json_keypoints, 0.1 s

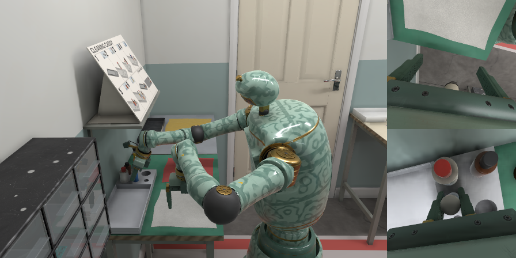R 702 -100 54, 42 -2 -91, 0 -100 2, 27. L 434 208 125, 0 -1 -100, -100 -1 0, 110. Base. Camera 362 1092 788, 4 -92 -39, -100 -4 -3
{"right": {"points": [652.1, -97.7, 162.8, 702.0, -76.0, 53.2, 702.1, -123.5, 54.1]}, "left": {"points": [434.0, 208.6, 244.9, 368.6, 207.3, 125.2, 498.6, 208.4, 124.7]}, "base": [0.0, 0.0, 0.000]}

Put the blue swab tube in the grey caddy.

{"right": {"points": [652.0, -98.0, 157.8, 702.0, -79.2, 48.4, 702.0, -120.8, 49.2]}, "left": {"points": [433.9, 208.4, 245.0, 368.5, 207.2, 125.2, 498.5, 208.3, 124.7]}, "base": [-0.1, 0.0, 0.000]}
